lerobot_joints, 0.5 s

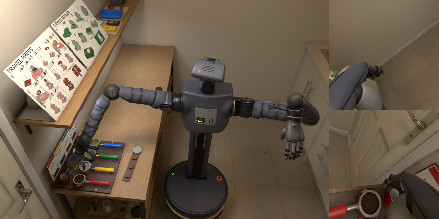R joints -25 113 -32 78 106 -10 35, 406 -727 109, -1 0 -100, 76 -65 -1, 66, tips 15 6 125, 24 87 125, 6 87 125, -10 40 66, -21 39 59. L joints 110 73 -58 113 91 -106 39, 420 351 484, 0 0 -100, -100 0 0, 96, tips 15 12 123, 21 -106 124, 4 -106 125, -13 -107 122, -28 -104 102. Torso joints 695. Base. Camera 1293 -94 1440, -74 -9 -66, -12 99 -1
{"right_j1.pos": -24.9, "right_j2.pos": 112.7, "right_j3.pos": -31.5, "right_j4.pos": 78.3, "right_j5.pos": 106.1, "right_j6.pos": -9.8, "right_j7.pos": 34.6, "right_grip.pos": 69, "right_thumb_x.pos": 14.8, "right_thumb_y.pos": 6.0, "right_thumb_z.pos": 124.6, "right_index_x.pos": 23.8, "right_index_y.pos": 87.1, "right_index_z.pos": 125.2, "right_middle_x.pos": 6.1, "right_middle_y.pos": 87.4, "right_middle_z.pos": 125.3, "right_ring_x.pos": -10.0, "right_ring_y.pos": 40.2, "right_ring_z.pos": 66.1, "right_little_x.pos": -21.1, "right_little_y.pos": 38.7, "right_little_z.pos": 59.3, "left_j1.pos": 109.9, "left_j2.pos": 73.3, "left_j3.pos": -58.3, "left_j4.pos": 113.0, "left_j5.pos": 91.5, "left_j6.pos": -105.9, "left_j7.pos": 38.5, "left_grip.pos": 100, "left_thumb_x.pos": 15.1, "left_thumb_y.pos": 12.0, "left_thumb_z.pos": 123.1, "left_index_x.pos": 21.1, "left_index_y.pos": -105.7, "left_index_z.pos": 124.2, "left_middle_x.pos": 4.0, "left_middle_y.pos": -106.2, "left_middle_z.pos": 125.3, "left_ring_x.pos": -12.5, "left_ring_y.pos": -106.9, "left_ring_z.pos": 121.5, "left_little_x.pos": -28.1, "left_little_y.pos": -104.4, "left_little_z.pos": 102.2, "t1.pos": 695.4, "forward.pos": 0.0, "left.pos": 0.0, "turn_left.pos": 0.0}

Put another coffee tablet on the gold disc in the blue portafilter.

{"right_j1.pos": -8.2, "right_j2.pos": 113.8, "right_j3.pos": -43.2, "right_j4.pos": 83.9, "right_j5.pos": 98.6, "right_j6.pos": -14.0, "right_j7.pos": 36.9, "right_grip.pos": 69, "right_thumb_x.pos": 14.9, "right_thumb_y.pos": 6.1, "right_thumb_z.pos": 124.6, "right_index_x.pos": 23.8, "right_index_y.pos": 86.9, "right_index_z.pos": 125.2, "right_middle_x.pos": 6.2, "right_middle_y.pos": 87.1, "right_middle_z.pos": 125.2, "right_ring_x.pos": -10.0, "right_ring_y.pos": 40.2, "right_ring_z.pos": 66.0, "right_little_x.pos": -20.7, "right_little_y.pos": 38.7, "right_little_z.pos": 59.3, "left_j1.pos": 109.9, "left_j2.pos": 73.3, "left_j3.pos": -58.3, "left_j4.pos": 112.9, "left_j5.pos": 91.5, "left_j6.pos": -106.0, "left_j7.pos": 38.5, "left_grip.pos": 100, "left_thumb_x.pos": 15.1, "left_thumb_y.pos": 12.0, "left_thumb_z.pos": 123.1, "left_index_x.pos": 21.1, "left_index_y.pos": -105.6, "left_index_z.pos": 124.2, "left_middle_x.pos": 4.0, "left_middle_y.pos": -106.2, "left_middle_z.pos": 125.3, "left_ring_x.pos": -12.5, "left_ring_y.pos": -106.9, "left_ring_z.pos": 121.5, "left_little_x.pos": -28.1, "left_little_y.pos": -104.4, "left_little_z.pos": 102.2, "t1.pos": 695.0, "forward.pos": 0.0, "left.pos": 0.0, "turn_left.pos": 0.0}
